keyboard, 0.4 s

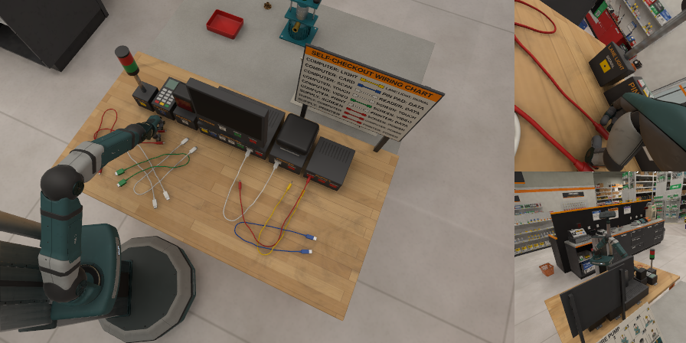R -418 1242 641, 17 98 -1, 5 0 100, 13, tips 17 27 106, 18 65 106, 6 44 75. Base. Camera 2088, 0 94 35, 100 0 0

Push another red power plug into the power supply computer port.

> x7 thumb 0 6 0 index 1 -6 -1
